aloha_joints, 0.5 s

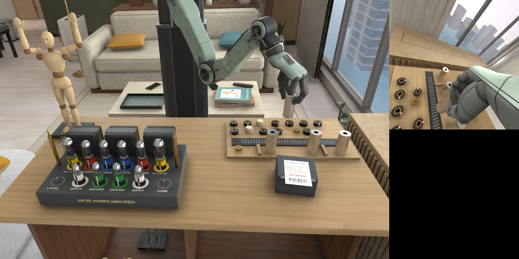R joints -44 30 109 2 -101 -2, 499 449 203, 0 1 -100, 68 73 1, 29, tips 19 33 148, 31 81 149, 8 81 149, -14 52 67. Torso joints 622. Base. Camera 1511 185 703, -84 -7 -53, -6 100 -4
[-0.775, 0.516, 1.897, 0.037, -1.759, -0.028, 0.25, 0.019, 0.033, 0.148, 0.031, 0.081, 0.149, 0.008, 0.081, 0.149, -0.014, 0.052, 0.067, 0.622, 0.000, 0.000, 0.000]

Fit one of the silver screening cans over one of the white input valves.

[-0.520, 0.512, 2.048, 0.076, -1.907, -0.076, 0.12, 0.024, 0.075, 0.129, 0.028, 0.058, 0.142, 0.007, 0.060, 0.141, -0.014, 0.051, 0.067, 0.622, 0.000, 0.000, 0.000]
